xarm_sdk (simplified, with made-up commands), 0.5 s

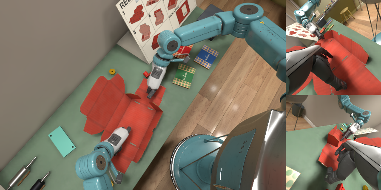R 489 -163 17, 1 7 -100, 6 100 7, 31, tips 16 15 108, 16 78 107, 6 44 74. L 519 85 13, 1 -1 -100, 7 100 -1, 66, tips 16 9 122, 15 -100 125, 6 -44 74. Base. Camera 417 109 770, 13 -29 -95, -91 -42 0
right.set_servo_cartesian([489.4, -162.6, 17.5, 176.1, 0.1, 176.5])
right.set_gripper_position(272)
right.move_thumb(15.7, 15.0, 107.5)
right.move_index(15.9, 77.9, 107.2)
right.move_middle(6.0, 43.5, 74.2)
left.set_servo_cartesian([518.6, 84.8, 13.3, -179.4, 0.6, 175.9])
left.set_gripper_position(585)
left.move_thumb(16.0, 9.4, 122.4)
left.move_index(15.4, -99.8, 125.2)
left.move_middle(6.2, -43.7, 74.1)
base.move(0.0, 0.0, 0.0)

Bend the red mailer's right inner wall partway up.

right.set_servo_cartesian([490.9, -128.0, 46.9, 175.5, -0.1, 176.4])
right.set_gripper_position(236)
right.move_thumb(15.7, 18.5, 105.7)
right.move_index(15.6, 78.4, 107.3)
right.move_middle(6.0, 42.8, 74.1)
left.set_servo_cartesian([517.7, 88.1, -0.6, -180.6, 0.1, 176.5])
left.set_gripper_position(453)
left.move_thumb(19.6, 6.7, 122.8)
left.move_index(16.0, -89.9, 127.2)
